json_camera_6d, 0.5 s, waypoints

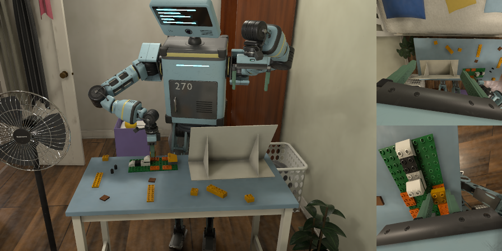R -193 149 1704, 0 93 38, -10 -37 92, 31. L 236 -148 1205, 0 93 38, -99 -6 14, 110. Base. Camera 828, 0 -93 -38
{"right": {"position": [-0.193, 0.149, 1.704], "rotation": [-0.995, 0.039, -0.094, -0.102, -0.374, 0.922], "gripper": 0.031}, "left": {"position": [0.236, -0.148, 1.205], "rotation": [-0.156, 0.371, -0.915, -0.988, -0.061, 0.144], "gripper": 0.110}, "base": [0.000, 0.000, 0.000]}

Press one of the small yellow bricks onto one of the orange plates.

{"right": {"position": [-0.193, 0.160, 1.708], "rotation": [-0.995, 0.040, -0.095, -0.103, -0.374, 0.922], "gripper": 0.000}, "left": {"position": [0.236, -0.148, 1.205], "rotation": [-0.156, 0.371, -0.915, -0.988, -0.061, 0.144], "gripper": 0.110}, "base": [0.000, 0.000, 0.000]}
